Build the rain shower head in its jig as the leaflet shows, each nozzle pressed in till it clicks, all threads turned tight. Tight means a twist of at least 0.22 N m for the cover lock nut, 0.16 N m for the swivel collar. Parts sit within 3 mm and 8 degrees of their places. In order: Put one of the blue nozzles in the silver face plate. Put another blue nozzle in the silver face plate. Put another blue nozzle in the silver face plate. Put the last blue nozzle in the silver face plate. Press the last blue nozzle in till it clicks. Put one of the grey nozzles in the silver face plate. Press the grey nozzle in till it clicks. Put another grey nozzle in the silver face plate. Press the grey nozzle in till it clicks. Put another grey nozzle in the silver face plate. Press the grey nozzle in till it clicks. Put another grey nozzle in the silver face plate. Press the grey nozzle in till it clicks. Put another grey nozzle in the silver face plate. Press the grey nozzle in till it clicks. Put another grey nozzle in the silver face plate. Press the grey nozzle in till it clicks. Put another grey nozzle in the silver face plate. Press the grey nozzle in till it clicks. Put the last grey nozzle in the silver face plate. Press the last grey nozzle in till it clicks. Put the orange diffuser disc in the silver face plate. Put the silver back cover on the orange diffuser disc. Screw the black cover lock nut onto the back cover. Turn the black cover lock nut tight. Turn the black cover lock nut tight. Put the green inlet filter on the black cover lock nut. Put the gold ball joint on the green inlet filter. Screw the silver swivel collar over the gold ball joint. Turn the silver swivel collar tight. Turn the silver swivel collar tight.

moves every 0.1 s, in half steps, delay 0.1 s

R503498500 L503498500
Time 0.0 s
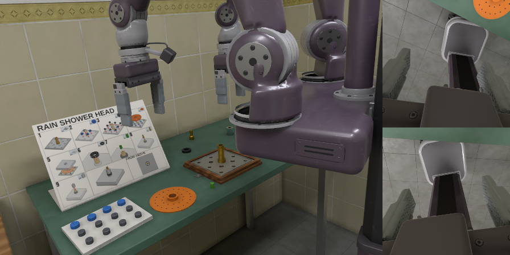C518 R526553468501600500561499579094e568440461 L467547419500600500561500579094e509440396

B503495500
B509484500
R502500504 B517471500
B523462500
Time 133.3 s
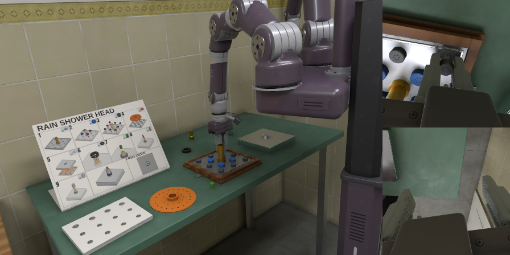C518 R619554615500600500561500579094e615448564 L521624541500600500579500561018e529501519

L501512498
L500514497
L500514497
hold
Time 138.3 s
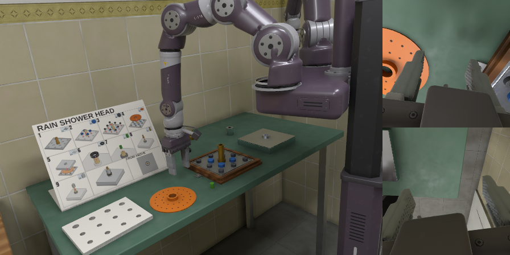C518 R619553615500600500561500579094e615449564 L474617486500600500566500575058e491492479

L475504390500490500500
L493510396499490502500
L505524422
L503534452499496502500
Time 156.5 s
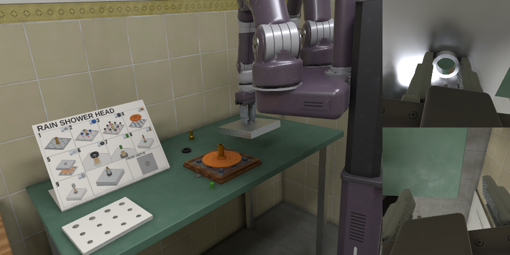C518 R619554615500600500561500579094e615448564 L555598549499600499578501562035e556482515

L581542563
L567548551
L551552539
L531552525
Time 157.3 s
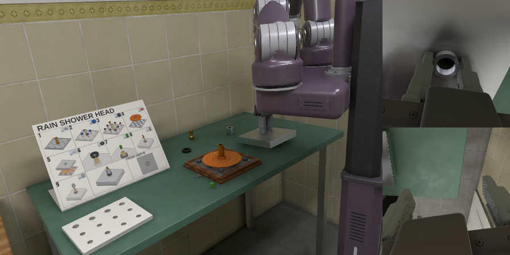C518 R619554615500600500561500579094e615448564 L573616564500600500578500562035e566502523

hold
L500506497
L501516498
L501520498
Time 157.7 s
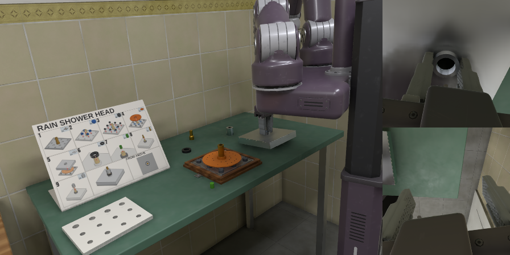C518 R619554615500600500561500579094e615448564 L573617564500600500578500562035e566504524

L501518498
L500512497
L500504497500500500523
hold
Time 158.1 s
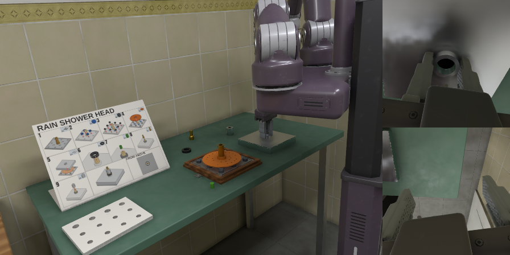C518 R619553615500600500561500579094e615448564 L573620564500600500578500562035e566507524

hold
hold
L500496497
L500484497
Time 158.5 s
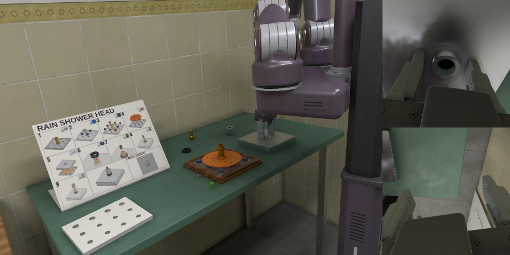C518 R619554615500600500561500579094e615448564 L573620564500600500578500562058e566507524

L500474497
L500478497
L500490497
hold
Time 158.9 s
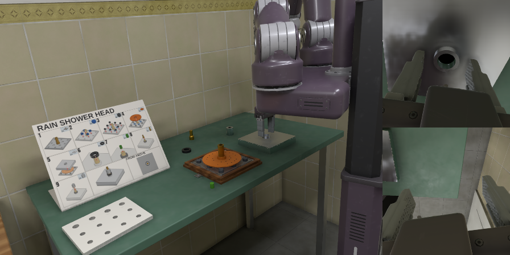C518 R619554615500600500561500579094e615448564 L573617564500600500578500562058e566503523

hold
L500496497500502500500
L500494497
hold
hold
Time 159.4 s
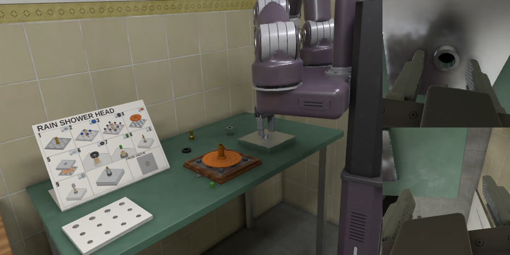C518 R619554615500600500561500579094e615448564 L573617564500600500579500562058e566503523

hold
L501512498
L501524498
L501520498
hold
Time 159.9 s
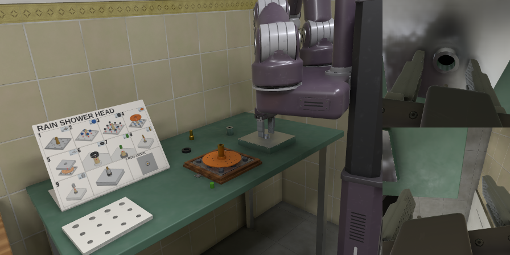C518 R619554615500600500561500579094e615448564 L573620564500600500579500562058e566506524

hold
L500498497500500500460
L500500497500500500460
L500500497500500500460
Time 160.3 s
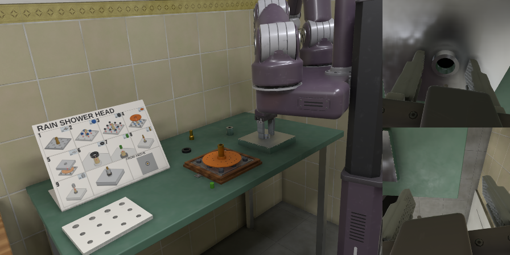C518 R619553615500600500561500579094e615448564 L573620564500600500579500562035e567507524

L500500497500500500490
L500500497500500500490
L500500497500500500490
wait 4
L492472491
L482442481
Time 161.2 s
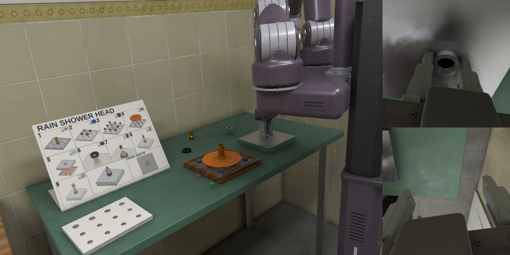C518 R619554615500600500561500579094e615448564 L573619564500600500579500561035e566505524

L464422471
L450422456
L437430444500500500500
L429444438
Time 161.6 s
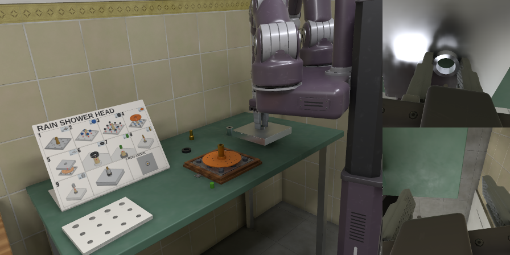C518 R619554615500600500561500579094e615448564 L563604556500600501579499561035e560488518

L422458434
L421466433
L420470430
L419474429
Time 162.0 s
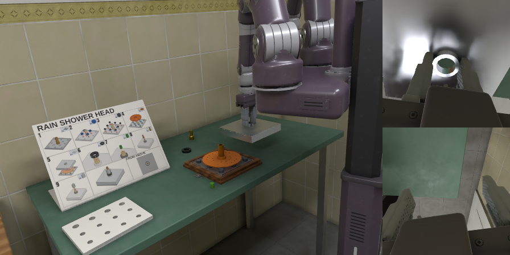C518 R619554615500600500561500579094e615448564 L547597543501600501579499561035e549477511

L418476430
L418478430
L418482430
L422486431
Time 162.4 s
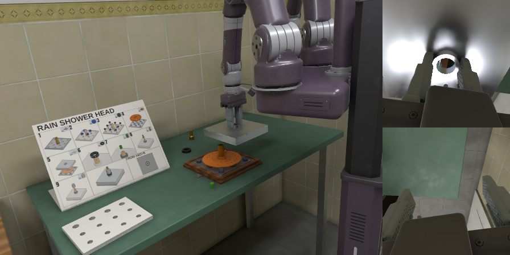C518 R619554615500600500561500579094e615448564 L530593529501600500579499561035e538471503

L434494442
L447506454
L464524468
L480538480
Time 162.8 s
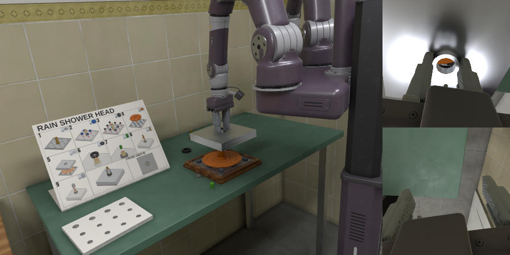C518 R619554615500600500561500579094e615448564 L519595519500600500579500562035e529472499

L491544492
L498542496
L500524497
hold
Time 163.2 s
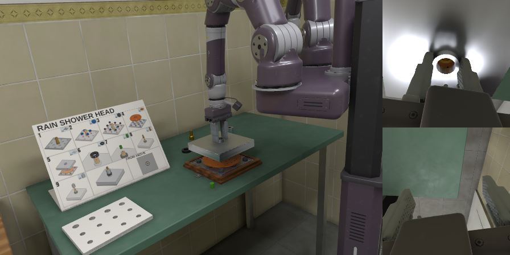C518 R619554615500600500561500579094e615448564 L518604519500600500579500561035e526479503

hold
hold
hold
L501502496
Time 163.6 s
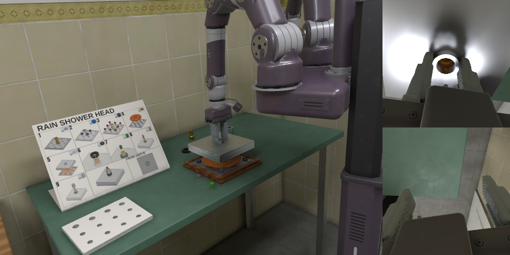C518 R619554615500600500561500579094e615448564 L518603519500600500579500561035e526479503

L504504495
L504506495
L500504497
L498504499
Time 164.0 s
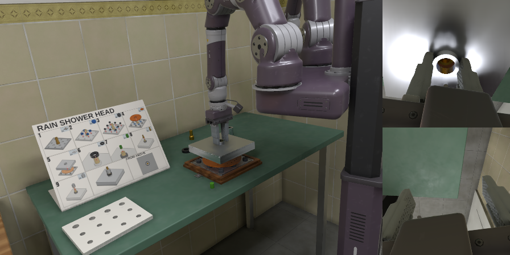C518 R619554615500600500561500579094e615448564 L518605518500600500579500561035e526480503

L498502499
L498502499
hold
L498502499
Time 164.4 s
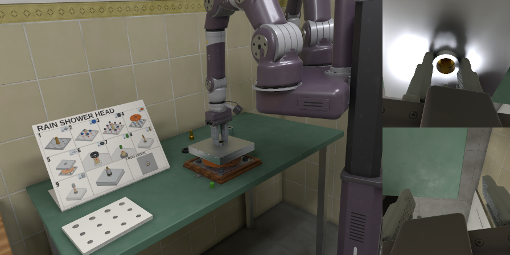C518 R619554615500600500561500579094e615448564 L518606519500600500579500561035e526481503

L501502498
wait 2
L500498497
hold
L500502497
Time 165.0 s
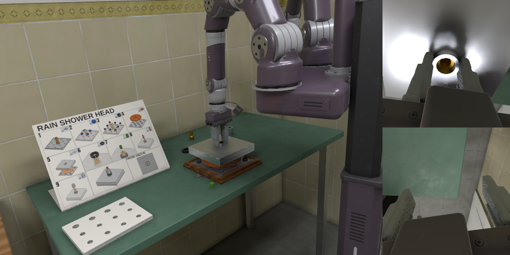C518 R619554615500600500561500579094e615448564 L518606519500600500579500561035e526481504

L501518496
L501534496
L501538496
L500532497
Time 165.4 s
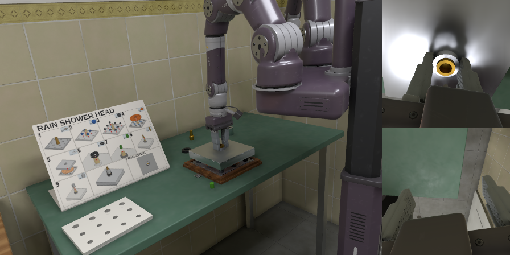C518 R619554615500600500561500579094e615448564 L518613518500600500579500561035e525487506

L500524497
L501516496
L501508496
hold
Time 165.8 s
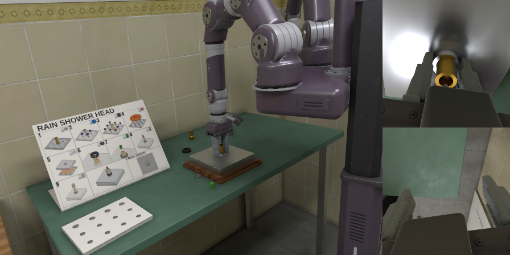C518 R619554615500600500561500579094e615448564 L518617518500600500579500561035e524491507

hold
hold
R472510486500494500470 L500500497500500500517
R443524474500488500500
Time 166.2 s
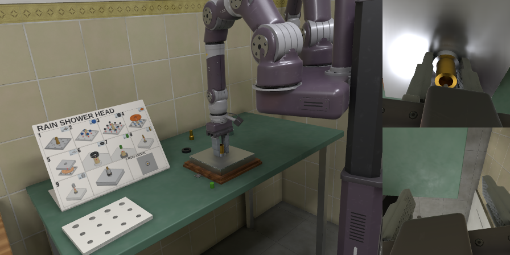C518 R617554615500600500560500580082e614448564 L518617518500600500579500561047e524491507

R420534464502482501500
R410540460502480501500 L500496497
R405542459500480500500 L500484497
R405542459500480500500 L501468496
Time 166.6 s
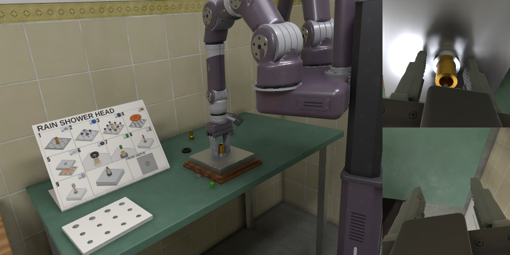C518 R599563608501600500549499587064e605450565 L518616518500600500579500561052e524490507

R405542456500478503500 L500444497500498500500
R404542455500478503500 L500424494
R402542457500478503500 L495404485500496500500
R404542458500478503500 L488394474500496500500
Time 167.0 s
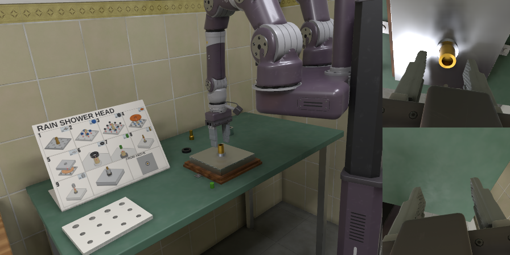C518 R577573599501600500533500594064e593454566 L517598516499600500578500563052e526476501

R404542458500478503500 L479394457498494499500
R402542457500480500500 L472402444498494499500
R401542458502480501500 L464418426498494499500
R404542458500478503500 L458434415498494499500
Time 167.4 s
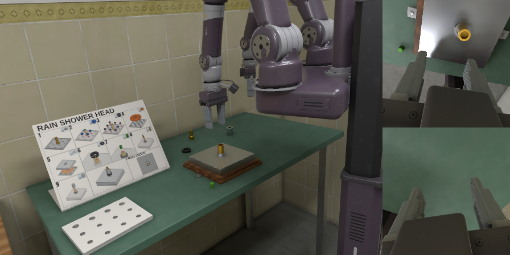C518 R560581592501600501521499598064e579461566 L512581507500600501575500566052e528459485

R404544458500478503500 L454444407498494499500
R402544459500478503500 L451452404500494500500
R402542459500478503500 L450460400499494502500
R402542459499480502500 L450464397497494500500
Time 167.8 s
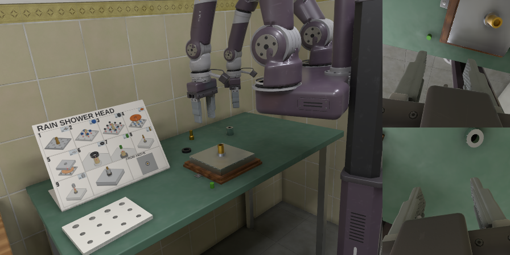C518 R540590584501600501505499600064e564471563 L502571487500600502573499569052e527451469

R402542459499480502500 L450466397497492500500
R404542458500478503500 L448470398497492500500
R404542458500478503500 L447472397497494500500
R404542461500478503500 L448474396497494500500
